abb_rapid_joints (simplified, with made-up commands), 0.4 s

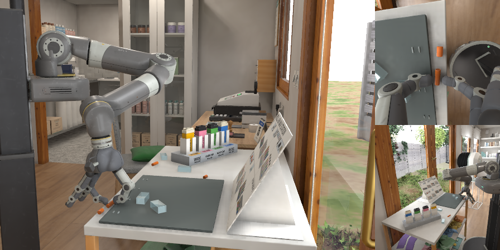R joints 13 98 -62 128 95 91 45, 162 -383 9, 10 -10 -99, -75 64 -14, 19, tips 0 -22 157, 30 125 157, 0 20 160, -30 122 159. Torso joints 892. Base. Camera -69 -1455 438, 41 90 -17, 91 -41 1
MoveAbsJ [12.8,97.9,-62.5,128.0,95.3,90.6,45.2], v10, fine, tool0;
g_MoveTo 18.6;
Set_thumb [0.0,-22.0,157.2];
Set_index [30.3,125.0,156.7];
Set_middle [0.0,19.9,160.1];
Set_ring [-30.3,122.1,159.3];
Set_torso [891.8];
Set_base [0.0,0.0,0.0];

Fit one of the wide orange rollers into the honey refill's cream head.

MoveAbsJ [12.7,98.0,-62.3,128.0,95.6,90.4,45.3], v10, fine, tool0;
g_MoveTo 11.9;
Set_thumb [0.0,-18.3,158.0];
Set_index [30.3,125.1,156.9];
Set_middle [0.0,15.4,160.1];
Set_ring [-30.3,125.1,157.3];
